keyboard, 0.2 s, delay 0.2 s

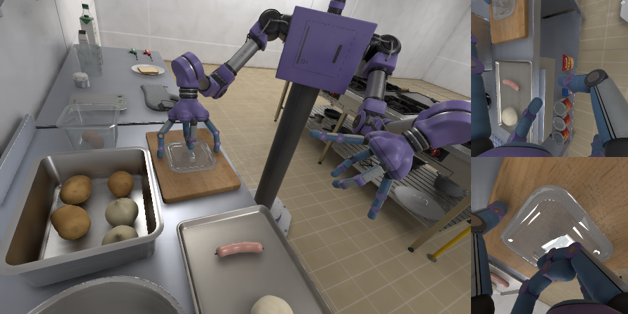R -78 469 645, 13 94 -31, 92 0 39, 178, tips 0 -101 179, -14 0 153, 0 97 178, 25 0 113. L 358 360 469, -60 79 7, 36 19 91, 45, tips 0 32 179, 143 0 160, 0 -32 179, -146 0 158. Camera 510, 11 58 80, 98 -18 0

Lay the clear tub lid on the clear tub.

R> x45 thumb 0 9 -1 middle 0 -6 0 L> x1
